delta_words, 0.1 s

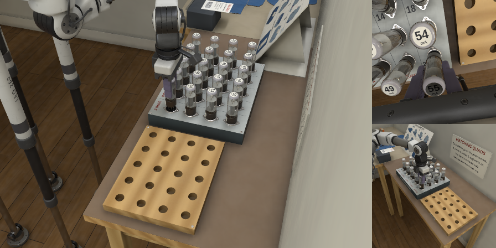R -53 745 920, 0 100 0, -29 0 -96, 29. Base. Camera 861, -1 69 72, 100 1 0

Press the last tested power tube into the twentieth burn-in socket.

R down 8 close 8 B500500500
